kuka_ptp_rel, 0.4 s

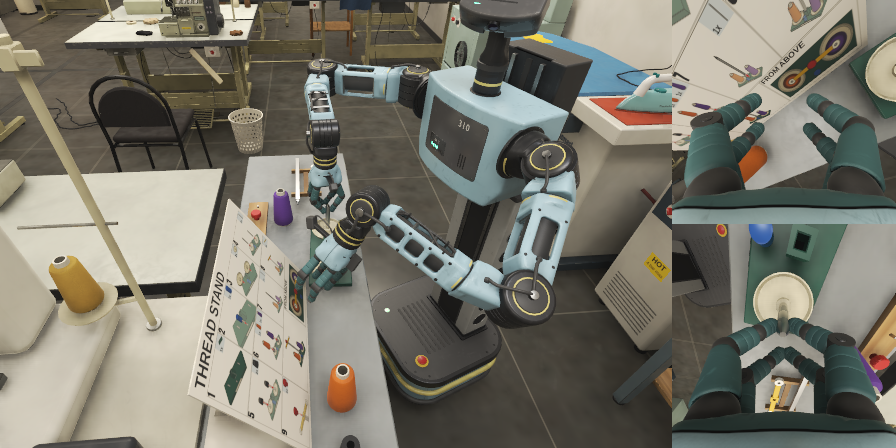R joints 89 48 -94 121 87 -86 81, 394 -141 97, 0 0 -100, 99 -14 0, 7, tips 18 -13 130, 19 11 131, -19 6 130, -19 -5 130. L joints 55 40 -52 111 48 -90 83, 542 141 131, 47 -10 -88, -79 -49 -37, 46, tips 19 31 131, 19 -31 131, -19 -31 131, -19 31 131. Torso joints 617. Base. Camera 725 631 754, -32 -68 -66, -91 42 1

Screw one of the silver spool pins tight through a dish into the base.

R: PTP_REL {A1 -0.43, A2 -1.26, A3 0.34, A4 1.76, A5 -0.40, A6 -0.38, A7 50.55}
R: GRIP(0.0)
